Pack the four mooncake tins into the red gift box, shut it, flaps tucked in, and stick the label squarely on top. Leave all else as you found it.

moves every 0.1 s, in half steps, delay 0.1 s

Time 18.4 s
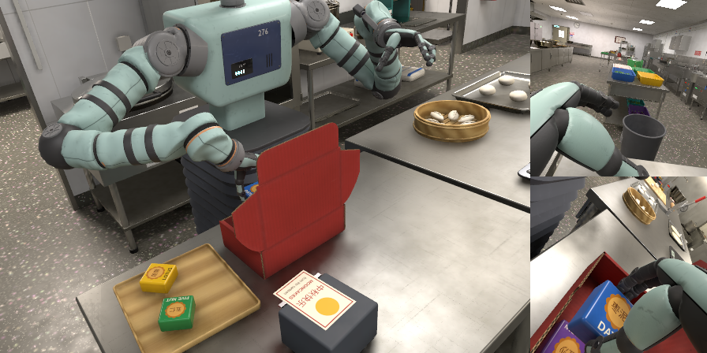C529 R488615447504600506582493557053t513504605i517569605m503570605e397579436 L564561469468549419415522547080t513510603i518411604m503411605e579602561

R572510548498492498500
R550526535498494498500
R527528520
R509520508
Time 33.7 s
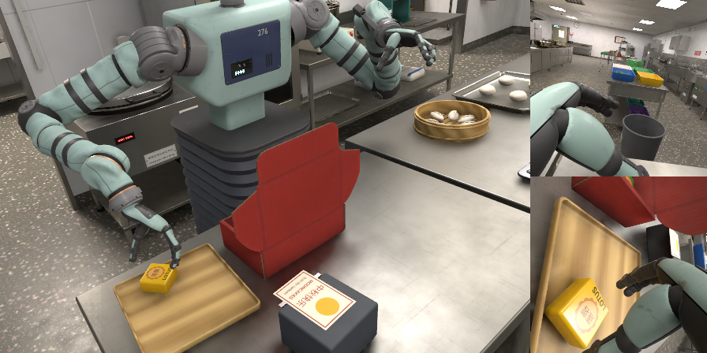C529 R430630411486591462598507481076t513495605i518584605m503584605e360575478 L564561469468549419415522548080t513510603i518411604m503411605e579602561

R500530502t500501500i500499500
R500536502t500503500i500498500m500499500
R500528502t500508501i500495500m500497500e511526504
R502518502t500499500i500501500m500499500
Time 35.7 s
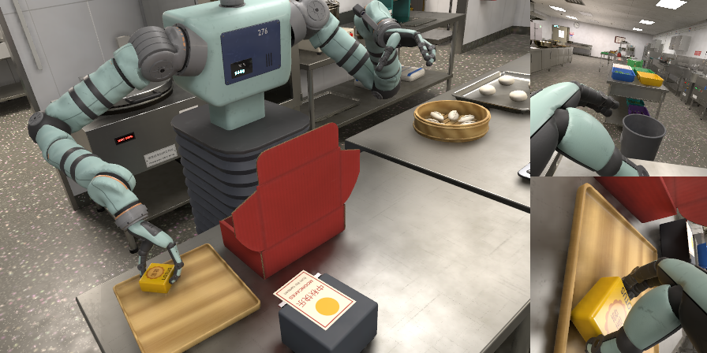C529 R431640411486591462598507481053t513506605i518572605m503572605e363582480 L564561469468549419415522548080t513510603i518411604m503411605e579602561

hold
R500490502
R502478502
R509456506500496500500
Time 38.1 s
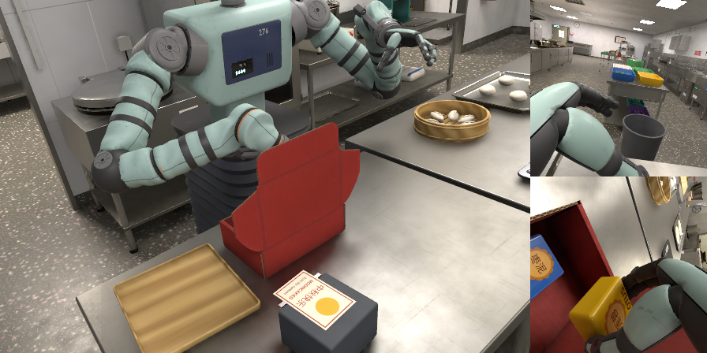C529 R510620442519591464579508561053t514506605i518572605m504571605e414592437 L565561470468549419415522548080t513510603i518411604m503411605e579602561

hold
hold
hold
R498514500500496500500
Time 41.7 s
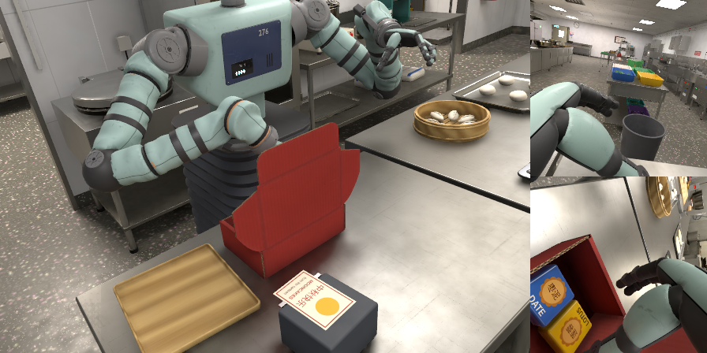C529 R503617451520591465577507563077t513494605i518584605m504584605e408591438 L565561470468549419415522548080t513510603i518411604m503411605e579602561

hold
R500498502
hold
hold
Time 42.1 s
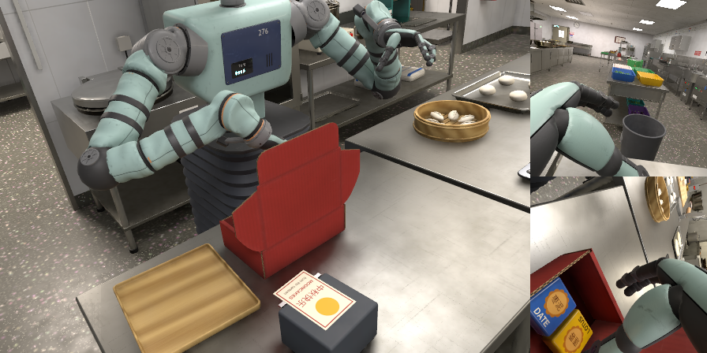C529 R500615454520591465577507563077t513494605i518584605m503584605e407590438 L565561470468549419415522548080t513510603i518411604m503411605e579602561

B497498500
B489492500
R495496503 B478485499
B467478498
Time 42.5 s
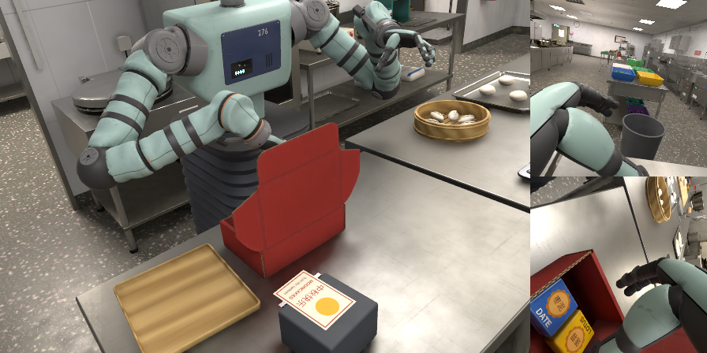C529 R499616454520592465577508563077t513494605i518584605m503584605e404590438 L564562470467549419415521548080t513510603i518411604m503411605e576602561

B459472498
B454468499
B451466499
B452467498
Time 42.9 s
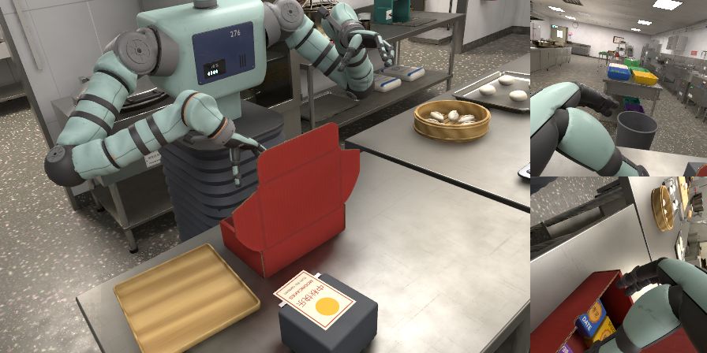C529 R477615460520591465577507563077t513494605i518584605m503584605e383589445 L542561476467549419415522548080t513510603i518411604m503411605e557602567

B457470498
B464475498
B472481499
B483488499
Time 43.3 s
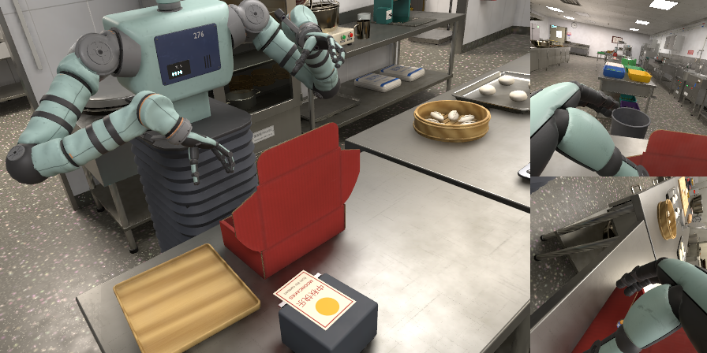C529 R454615467520591465578507563077t513494605i518584605m503584605e361590452 L518561482467549420415522548080t513510603i518411604m503411605e535602573

hold
hold
hold
hold
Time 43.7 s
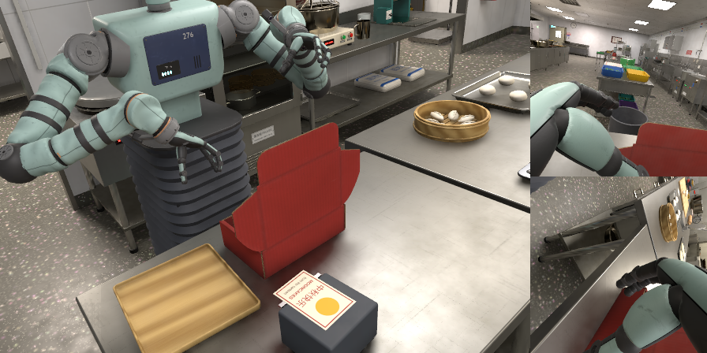C529 R449615468520591465578507562077t513494605i518584605m503584605e356590453 L514561484467549420415522549080t513510603i518411604m503411605e529602575

hold
hold
hold
hold
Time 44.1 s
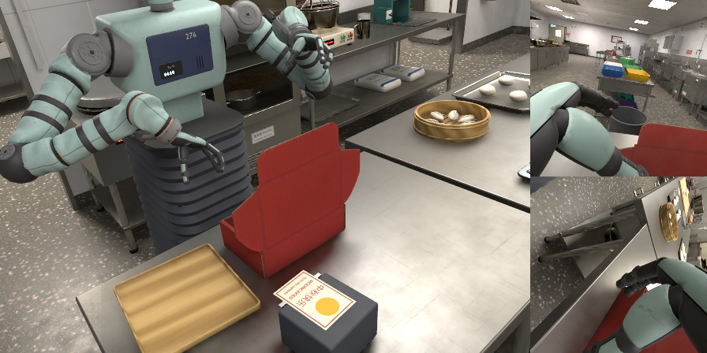C529 R450615468520591465578507562077t513494605i518584605m503584605e356590453 L514561484467549420415522549080t513510603i518411604m503411605e530602574

hold
hold
R504490493502504498500t500504500i499496500m500495500 L500498500t500497501i500503501m500504500
R508480481507508495500t500510500i499490500m500490500 L501498494500502500500t500491501i500509501m500509500
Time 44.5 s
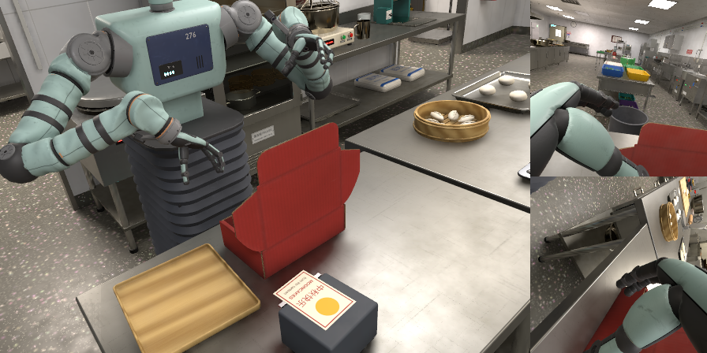C529 R450615468520592465578507562077t513494605i518584605m503584605e356590453 L514561483467549420415522549080t513510603i518411604m503411605e530602574

R517468465514512493500t500511500i500488500m500487500 L505500485502504498500t500488501i500511501m500512500
R527456448518518489500t500511500i500489500m500488501 L508502479504506499500t500488500i500512500m500512500
R530450439520522490500t500511500i500489500m500488501 L511504476504508499500t500489500i500510500m500512500
R530450439522522490500t500511500i500489500m500490500 L511504476504508499500t500489500i500511500m500512500
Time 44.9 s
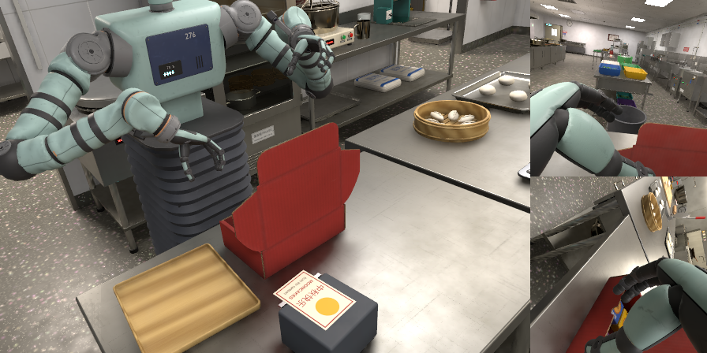C529 R454609460522594472584497555053t513506605i518571605m503571605e357586451 L515562480465551421417522551063t513498605i518423606m503423605e530600573

R528450440525522489500t500509500i500495500m500494500e518492489 L511504476504506499500t500487500i500511500m500512500
R526452442525522489500t500503500i500496500m500497500 L511504476504506499500t500499500i500501500m500501500
R525454444524522491500t500503500 L509502475504508499500t500492499i500504499m500502499
R523456443524522491500t500503499i500495499m500498499 L511504476504508499500t500499500i500503500m500503500
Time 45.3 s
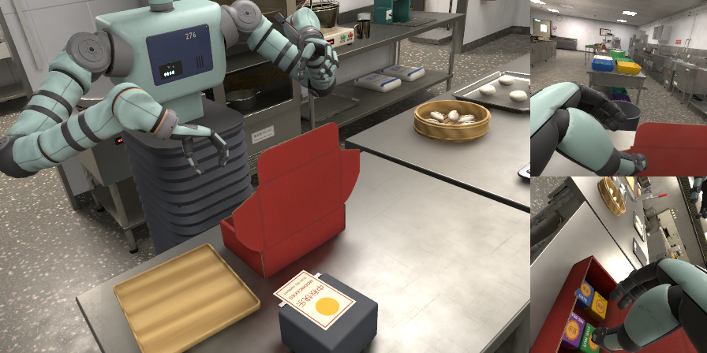C529 R460599447525596486591482538033t513516605i518562606m503562606e360583448 L518564474461554426420520557039t513487605i518435606m504435605e532598571

R521458447524522492500t500502500i500499500m500499500 L511504476504506499500t500496500i500505500m500505500
R518462451524522492500 L511502476502506498500t500499500i500501500m500500501
R514466458524522492500 L511504476502506498500t501487497i500508498m500503499
R511470463525522495500 L511504476504506499500t500498500i500502500m500502500
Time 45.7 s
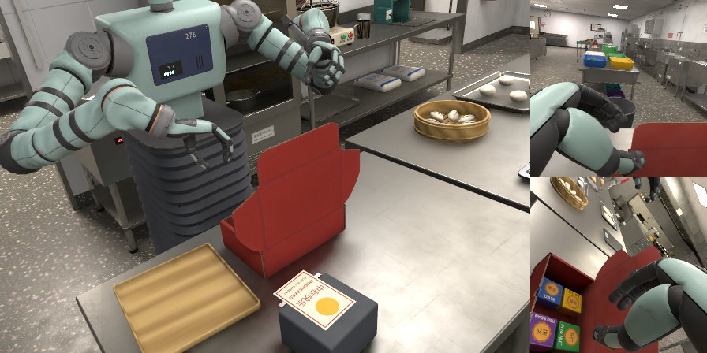C529 R465590435530595501594471518029t513518605i518560605m503560606e365580445 L520565468457557430424519562033t513484605i518438605m504438605e533595568

R510474471525522495500 L509504475504508499500t500496499i500504499m500503499
R506478479525522497500 L511502476504508499500t499504501i500498501m500501500
R503482486525522497500 L511502476504506499500
R502486492525524497500 L511502476504506499500t500503501
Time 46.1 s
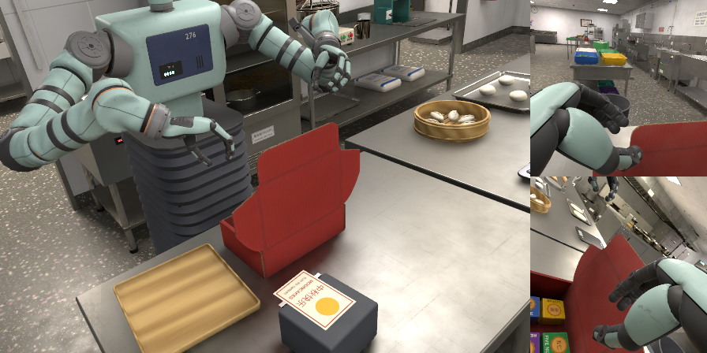C529 R468585428534593514594466496030t513518605i518560606m503560606e367578444 L523567462454559434428518567025t513479604i518442605m504440605e534592564

R501490494525524497500e499508504 L509504475504506499500i500499500
R503488494525522497500 L509504475505508497500t500501500
R508486489525522497500 L511504476503508496500
R513486484525524497500 L513504476502506498500
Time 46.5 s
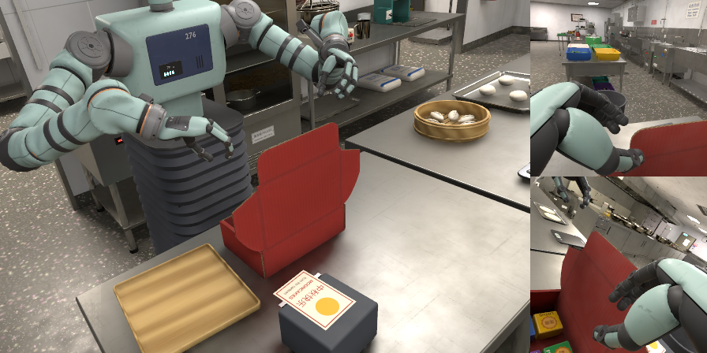C529 R469582426540588526590467472030t513518605i518560606m503560606e366578444 L525569456451563439432516571029t513482605i518440605m504440605e535589560

R518482481524524494500 L511504474504506499500
R521480478524524494500 L509502475504506499500
R523480474523524496500 L507504477504506499500
R528478473523524496500 L504506478
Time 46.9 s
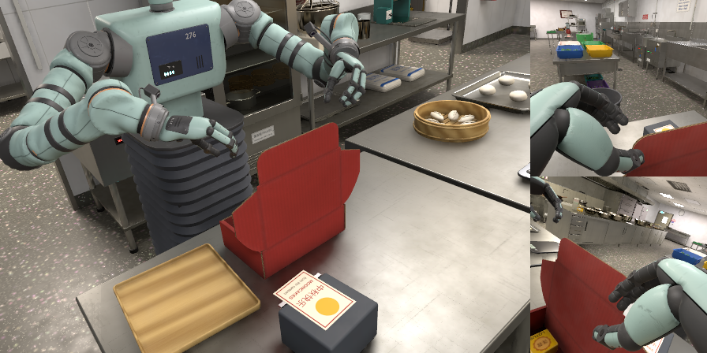C529 R473579422548580534582472450030t513518605i518560606m503560606e368577443 L527570450449565444436514575029t513482604i518439605m504440605e535586555

R530478471523524496500 L502508482502504500500
R532480472524526494500 L497510485
R538484475522526494500 L494508487500502498500
R539490479519522496500 L494506491
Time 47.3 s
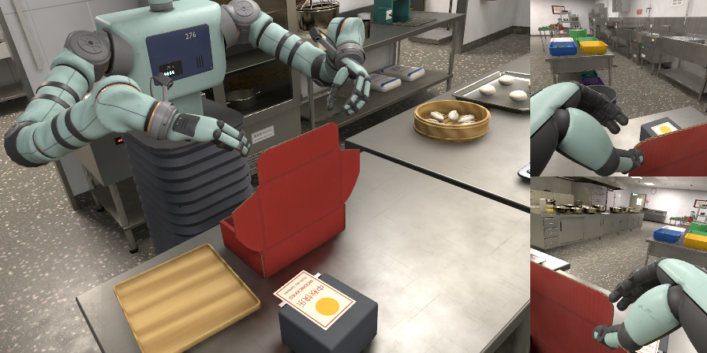C529 R480575415558572539570481432030t513518605i518560606m503560606e374574441 L528573445447566447438513578029t513482604i518439605m504440605e534584551

R530498492513514498500 L495504495
R518502502504508499500 L496502499
R509502504
hold
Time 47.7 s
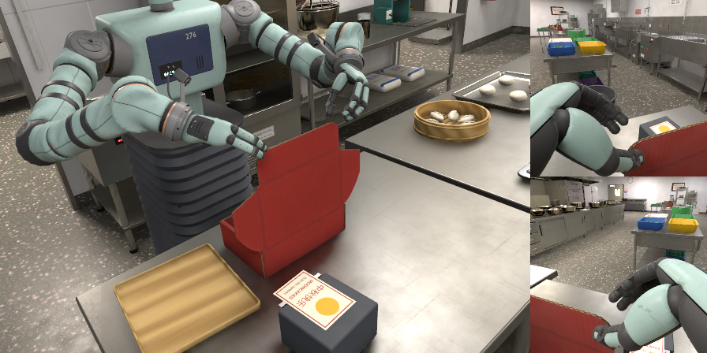C529 R487574412564567539562487422030t513518605i518560606m503560606e380574440 L527575443447566447439513578029t513482604i518439605m504440605e533585550

R499496504500500500500 L498496502
hold
hold
hold
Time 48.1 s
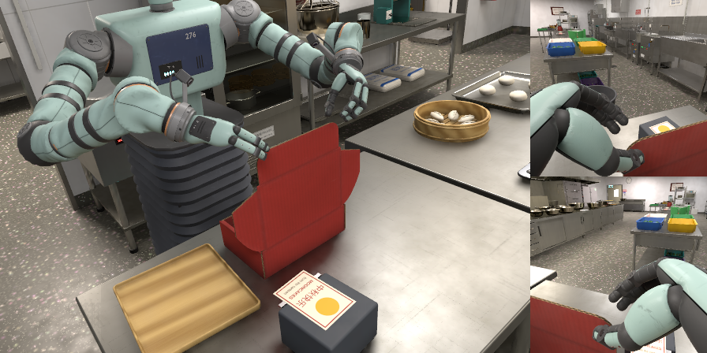C529 R487575412564567539561487422030t513518605i518560606m503560606e381574441 L526575443447566447439513578029t513482604i518439605m504440605e532585550

L499496504
L499494506
hold
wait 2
R507506507t500506500i500494500m500494500 L493506495t500495500i500505500m500504500
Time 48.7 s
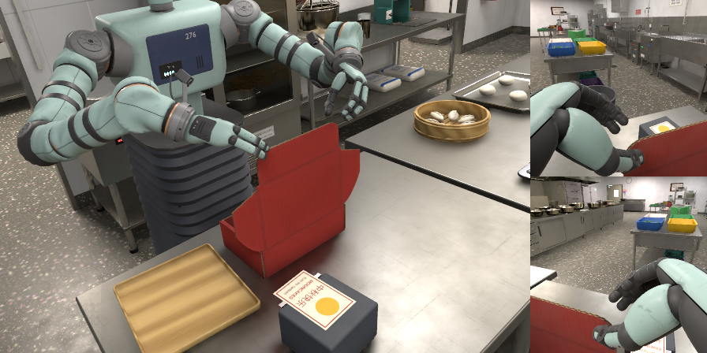C529 R487575412564567539561487422030t513518605i518560606m503560606e380574441 L526574443447566447439513578029t513482604i518439605m504440605e533585550

R516514511 L484514487
R522520514t500506500i500494500m500494500 L479520484t500495500i500505500m500504500
R523522517t500505500i500494500m500494500 L481522484t500496500i500505500m500504500
R519518516t500505500i500494500m500494500 L482518486t500496500i500505500m500504500
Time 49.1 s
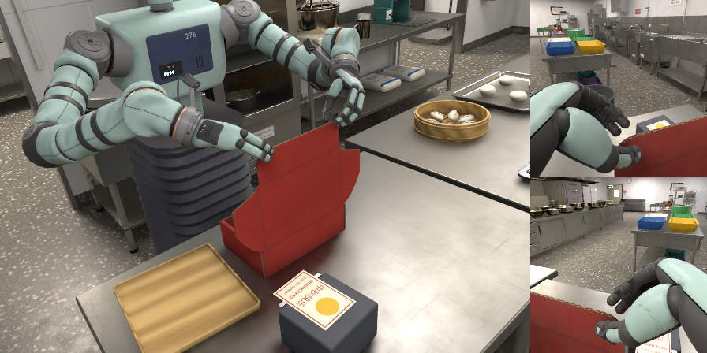C529 R490578414564566539561487422019t513524605i518555606m503555606e383576441 L524577440447566447439513578021t513477604i518444605m504444605e531586548

R514510513t500505500i500494500m500494500 L487510491t500496500i500505500m500504500
Rt500506500i500493500m500494500 L493504496t500496500i500505500m500504500
R499498504t500506500i500493500m500494500 Lt500496500i500505500m500504500
Rt500506499i500494499m500494499 Lt500496500i500506500m500504500
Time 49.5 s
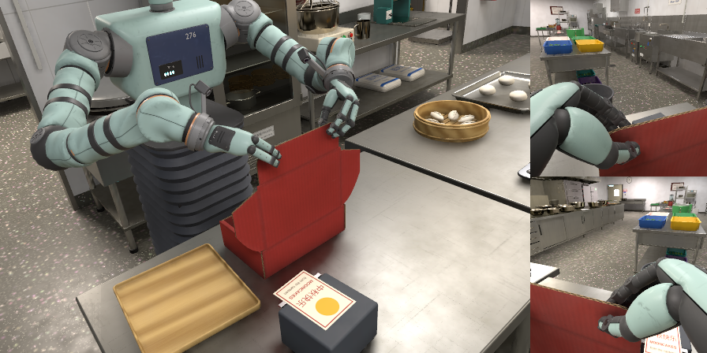C529 R494581415564567539561487422006t513529605i518548606m503547606e385578442 L521581438447566447439513578011t513473604i518450605m504448605e528587546

Rt500503499i500497499m500498499 Lt500496500i500506500m500504500
Rt500508497i499494497m500498498 Lt500496500i500504500m500504500
Rt501515494i499491496m500497498 Lt500496500i500500499m500505500
Rt502518493i499489496m500496498 Lt500495500m500505500
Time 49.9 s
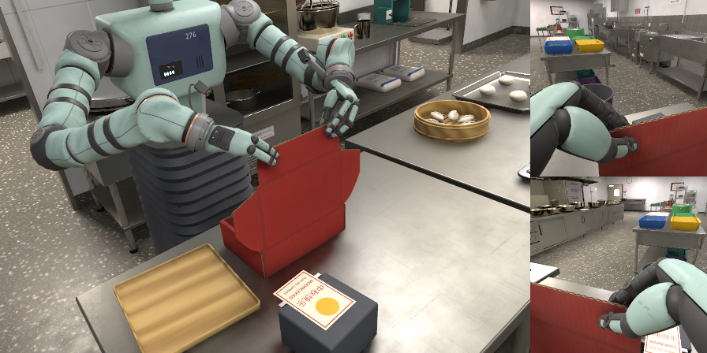C529 R493581416564567539561487422000t513531605i518544606m503543605e385578442 L521581438447566447439513578002t513469605i518454606m504453605e528587546

Ri499489495 Lt500497499i499506498m500500499
R497496504496500497500i499488495 L497496506496500497500t500492497i499511497m500501498
R497498506491500492500t501516493m501496498 L496496507491500494500t501486494i499515495m500504497
R495498507484500487500 L494498509484500489500t501485494
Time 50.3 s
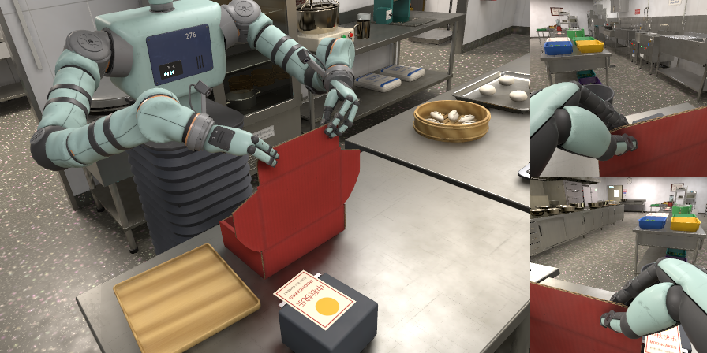C529 R493581416564566538561486422000t513533604i516543605m503543605e384578442 L521581438448566447439515578000t513467605i518455606m504455605e528588547

R492500511477500483500 L492498511477500481500t501485493i498514494m500504498
R491500513475500481500 L491500513476500479500m500503499
R491502513474500479500 L489500512473500480500t500484493
R491502513472500476500 L491502513471500480500i498514494
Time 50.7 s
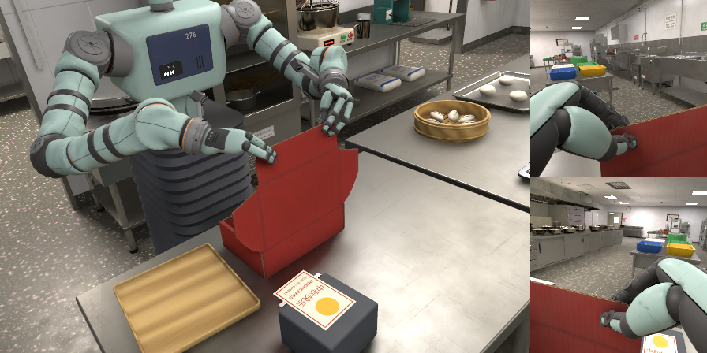C529 R492581417572564528558467426000t513533604i517544606m504543605e381585445 L520581439456563437442533574000t514467604i519455606m503457604e526594551

R491504515472500478500 L491504515472500478500
R491506515474500479500 L489504514474500479500
R489508514474500479500 L485506513474502479500
R489512516472500478500 L485508513472502478500
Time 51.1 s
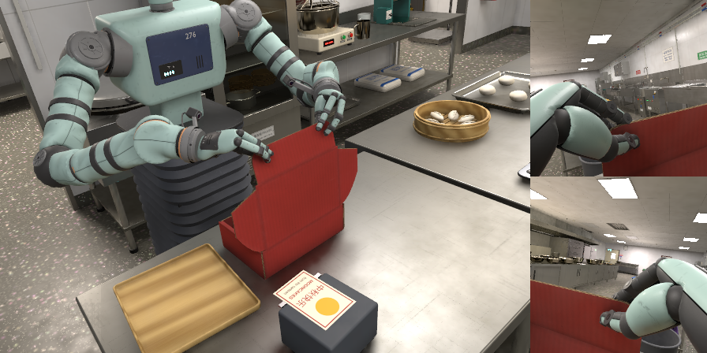C529 R490582419582555516551443435000t514533604i517544606m504543605e376593451 L519582442465555424449557565000t517468604i524456606m503458604e522602557

R491514517472500478500t499515494i500487494 L485512513472500478500t496483493i492515493
R491518515474500479500 L487516512474500479500
R493520515474500479500 L487520512474502479500
R493524513474500479500 L489524512472502478500
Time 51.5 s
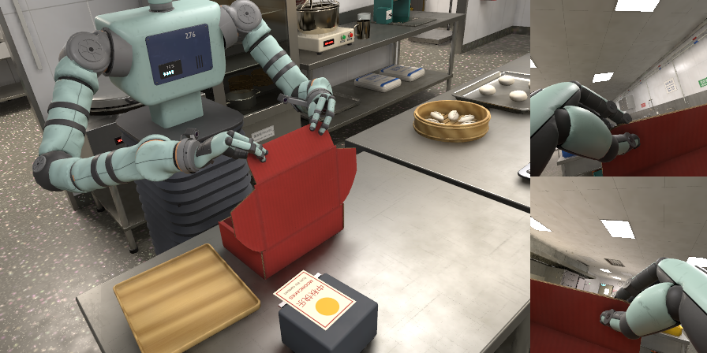C529 R488584422590543505540424449000t514534604i518545606m504543605e372597454 L516583445473543414460576551000t517467604i523456606m503458603e518608563

R493528513474500479500 L490528510472500478500m501502499
R493530513473500480500 L490530510474500479500
R493532513475498483500 L492532511477500481500t498484494m501504498
R496528511482498486500 L495526507482500486500
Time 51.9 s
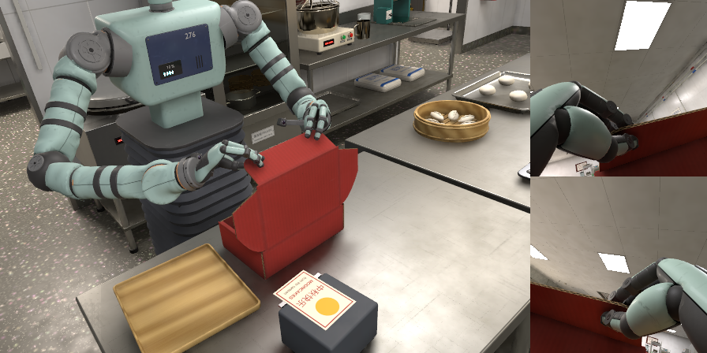C529 R486589425596528497526410466000t513534604i519544605m504545606e369597454 L514588447479528406474591533000t515467604i523458605m504456604e515612567

R496520507487500491500i498489495m500493496 L497518504490502490500
L500510502t500482493i494511495m500506497
R502504502
L502500500500500500500
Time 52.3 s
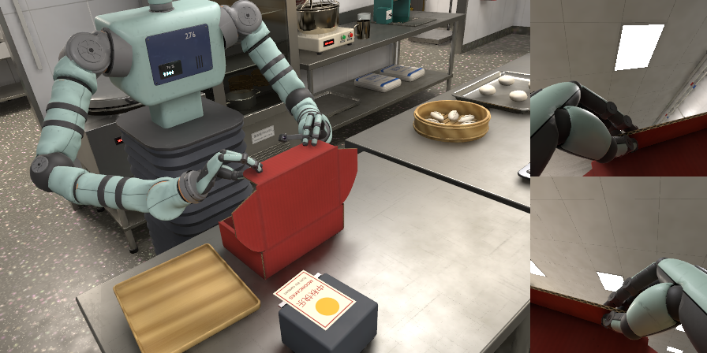C529 R485593426598520495519405476000t512533604i519543605m503547606e370598455 L513592448481521404481595524000t513468605i522460605m505455605e514612567

Lt502482493
hold
Rt502511496i498493497m500493497 Lt502486495m500505497
R502498500506500503500t501504499i499498499m500498499 L502496500505500505500t500495499i498503499m500502499
R502494498511498508500t500499500i500501500m500501500 L502492498511500508500t500501500i500499500m500499500
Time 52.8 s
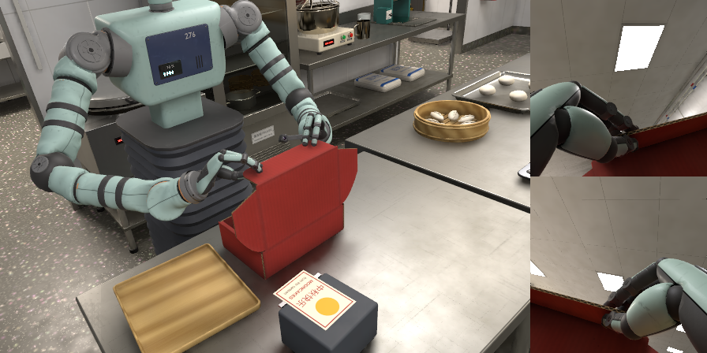C529 R485593426598520495519405476000t512533604i519543605m503547606e370598455 L513592448481520404481595524000t514469605i522460605m505455604e514612567

R500488498517498516500t500499500i501501500m500501500 L502486498518498514500m500499500
R501482496522500521500t500498500i501501500m500502500 L502482500523498519500t500501499i501498500m500498500
R500478498526498521500t500498500i500502500m500502500 L500478502526498521500t500502499m500497500
R498476498528498522500t500494500i500508500m500505500 L502476502528498522500t499505500i500493500m500494501
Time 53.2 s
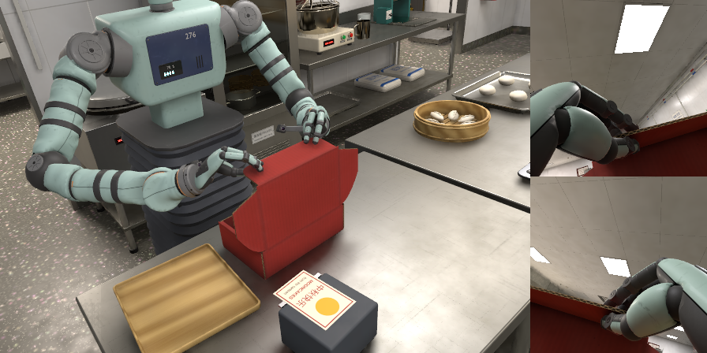C529 R486591425595531499528411465003t511531604i519545605m503549606e368597454 L513591448479530407471589535002t513471605i523458605m505453605e514613568

R497476495528498524500t501489500i501516500m500510500 L504474503528500524500t499510500i498484499m499488500
R497474493528498524500t501489500i499515499m500510499 L506474503528500522500t500511500i494482498m499487500
R494470491528500524500i499508500e514508503 L511472508528498522500t500507500i494484498m499492500
R488468489528500524500m500503500e509496494 L516468511528498524500i497494501
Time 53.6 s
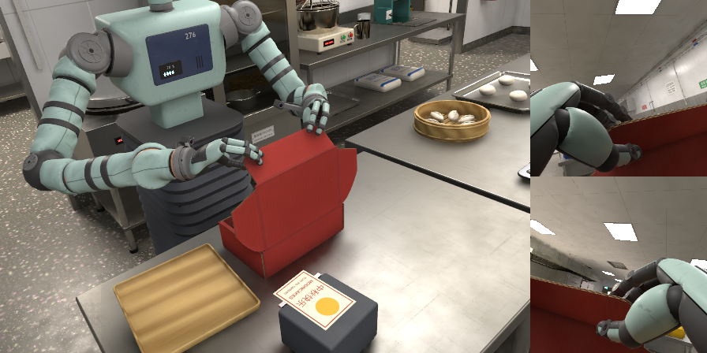C529 R485587424588546509543427447024t512522604i519559605m503558605e368596454 L514586448473546415457573553023t513479605i521444604m504442605e515611565

R484468487528500524500e500470478 L518468514528500522500i499500501
R483468484526502523500e496452469 L520470514528500522500i500503501
R482478478526502523500e494446466 L528476516528498522500
R480490469526504525500e496446469 L535488517531496520500
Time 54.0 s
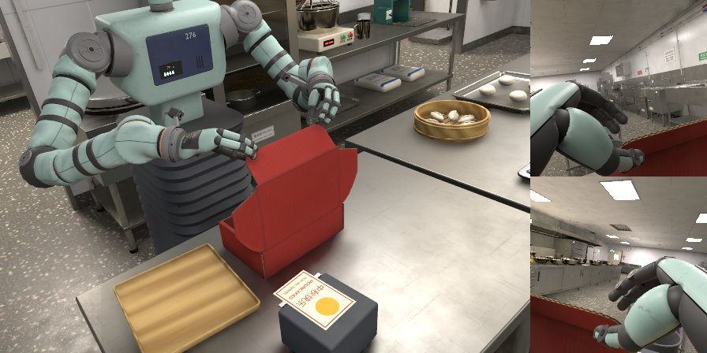C529 R482581421579557520554449433030t512519604i518561605m503561605e368591450 L518580451464557426446551566030t513482605i518438605m504439605e520606562

R476506457525506527500 L550508516531494518500
R474522444523508527500 L562524516531492516500
R473532440521508529500i499500500 L568532517531492516500
R475536440521508529500 L566536517531492516500
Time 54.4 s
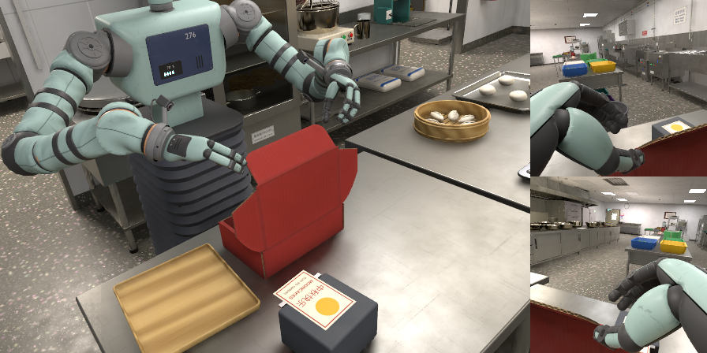C529 R476583411568567530559474423030t512519604i518561605m503561605e367580444 L528582454458567439437526573030t513482605i518439605m504439605e528598561

R482540448519508526500 L557540511528492514500
R489542461516508522500 L542542502524492511500
R500532482507504514500 L521532498515496507500
R506518499501502506500 L499520496506498503500
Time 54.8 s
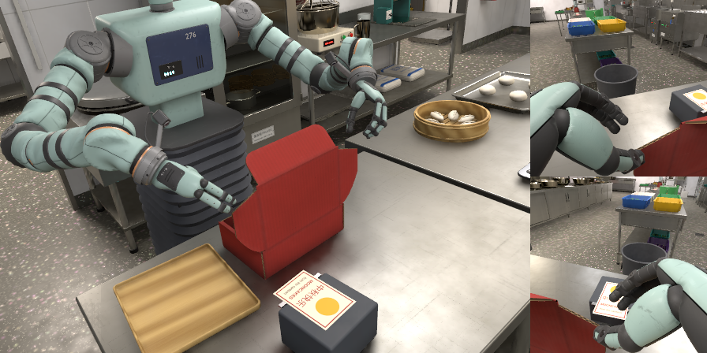C529 R472593400556574537557498418030t512518604i517561605m503561605e372575442 L540592456453574452431503572030t513482605i518439605m504439605e533592561

R505508507 L493508496
L496500501500500498500
hold
L500496502
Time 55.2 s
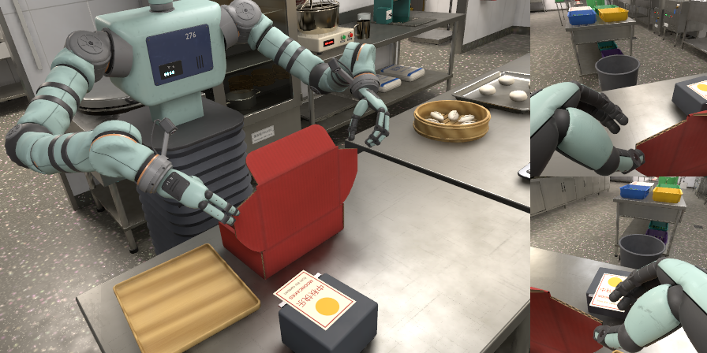C529 R473596399555575537556500417030t512518604i517561605m503561605e373575441 L540595455452575454431500572030t513482605i518439605m504439605e532593560

hold
hold
R504506509t500505500i500495500m500495500 L492506498t500495500i500504500m500504500
R511518516 L483516493
R517522518i500494500m500495500 L480524488t500495500i500504500m500505500
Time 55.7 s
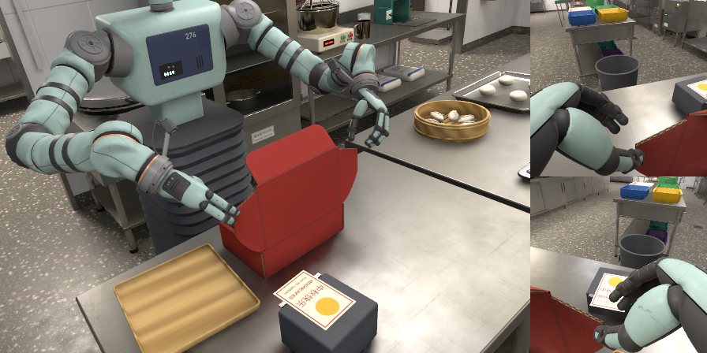C529 R473596400555575537556500417028t512519604i517560605m503560605e374576442 L540596455452575454431500572028t513481605i518440605m504440605e532593559

R519524516t500504500i500494500m500494500 L480526486t500495500i500504500m500505500
R515520515t500504500i500494500m500495500 L484520489t500496500i500504500m500505500
R510512512i500494500m500494500 L489512494t500495500i500504500m500505500
R505504507t500504500i500494500m500494500 L494504499t500495500i500504500m500505500
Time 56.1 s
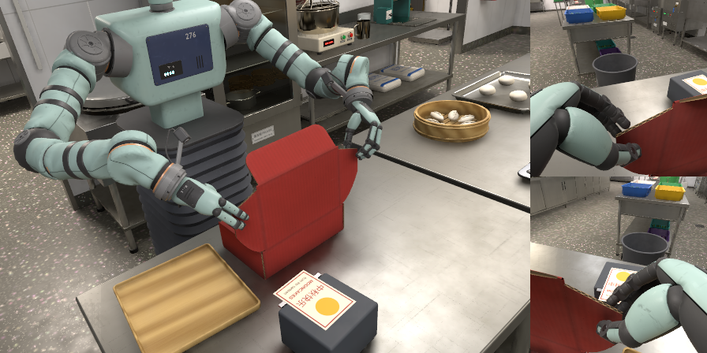C529 R477602403555575537556500417015t512525604i517552606m503553606e376579443 L536602451452575454431500572016t513475605i518445605m504446605e529595558

Rt500504500i500494500m500494500 Lt500495500i500504500m500505500
Rt500504500i500494500m500494500 Lt500495500i500504500m500505500
Rt500504500i500494499m500494499 L500498502t500495500i500504500m500505500
Rt500505500i500496499 Lt500495500i500504500m500505500
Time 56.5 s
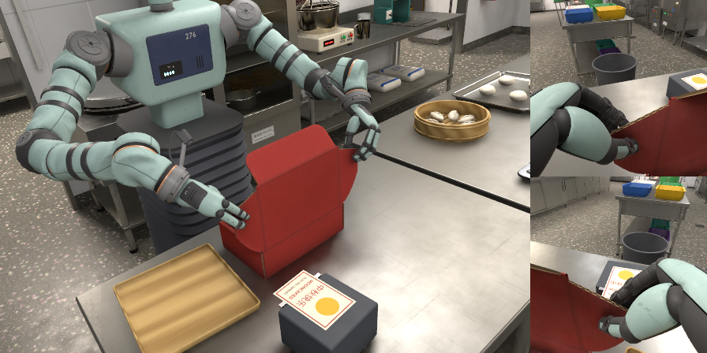C529 R478603403555575537556500417004t513529604i517546606m503546606e376580443 L535603451452575454431500572005t513469605i518450605m504452605e529596557

Rt500502499i500497499m500498499 Lt499499500i500505500m500500499
Rt501509497i500494498m501497499 Li500505500m500499499
Rt502514494i499490496m501495497 Lt500497499i500503500m500502499
R499496504500504498500t502516494i499489496m501494497 L497496504498494500500t501490497i499503498m500505499
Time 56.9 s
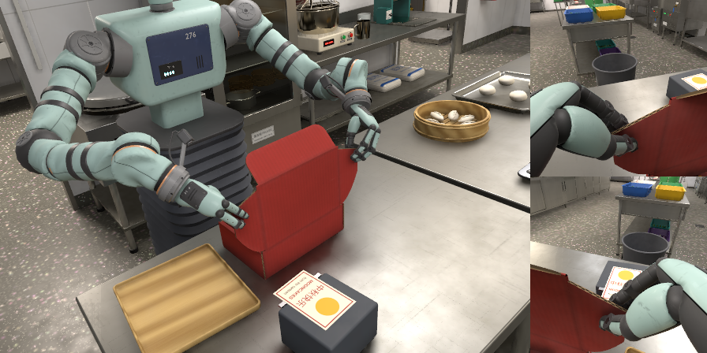C529 R478603403555575537556500417000t512531605i518542605m503544606e376580443 L535603451452575454431500572001t513468605i518455606m504453605e529596557

R497496506500510498500t502516494m500494497 L497496506498488502500t501484494i499506496m500506498
R494496509500520498500i499489495 L493498507498482502500t502481492i499509495m500507497
R493498513503528496500 L490498510498474502500t502482493
R493496515503532496500 L489498512497468504500
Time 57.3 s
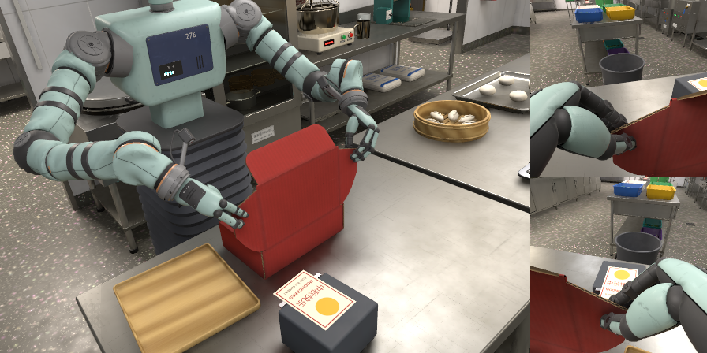C529 R477603404558574533549500413000t513531604i519541605m503543605e374580443 L535603451456574449425500566000t512466604i517456605m503454606e527598558

R493496517501532496500 L490498510495466503500m501508496
R495498517501534494500 L488498510495466503500
R496498520501534494500t503516494i496491496m501493496 L484498511495466503500
R495498526501534496500 L479498512496466501500
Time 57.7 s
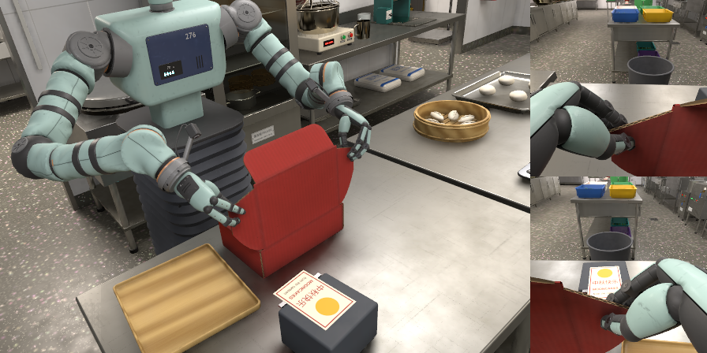C529 R476603406567572518526500403000t511531604i521540605m503544606e371585446 L533603453468572438411500545000t511465604i517456604m503453606e521604559

R496498530501534496500 L473498511496466501500
R501498539501532494500t506516494m501491495 L464498509495466503500t505485494m501511495e452522483
R505498546501532494500 L456500506496468501500e463514482
R513500549501528496500t507514495i496488495 L451500499496472501500e470506478
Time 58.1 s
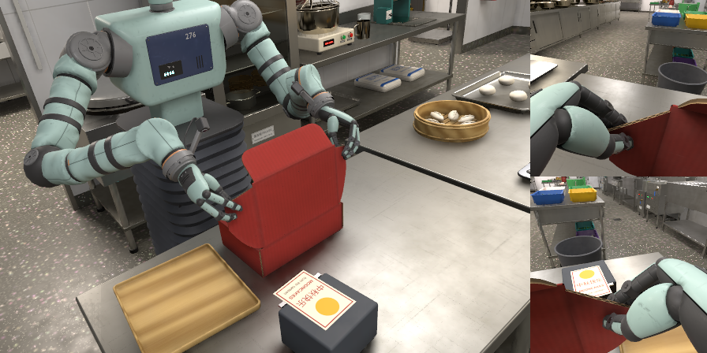C529 R474603412573569498498500400000t511533604i520542605m503545606e374595452 L528603456487569429402500517000t512464604i518454605m503454606e509611556

R517500548499522496500 L452500495496478501500e476500477
R519504547498514498500 L454502493496486499500m500507497e485498481
R516508544500508498500t505515494m501495498 L454508495498492500500t499485494m500508496e494498489
R504516542500504498500m501498500 L455516503498500502500e493504503
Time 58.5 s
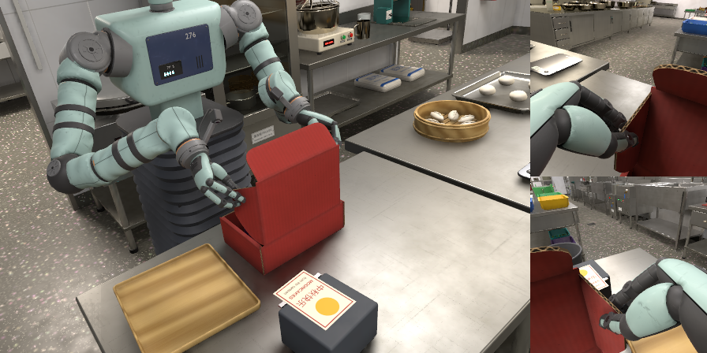C529 R476603419573567487483499402000t514531604i518544606m503540604e379601457 L521603455500567426400501502000t517465604i517451606m504454606e505611553

R496524540t500516494m501497499 L459524510498504502500t497484493m501508496e491512517
R495532538500496500500t498515494i498484494m501494497 L467532514e493516523
R494534531500494500500 L471536515500506502500
R495538527 L475538513498508502500
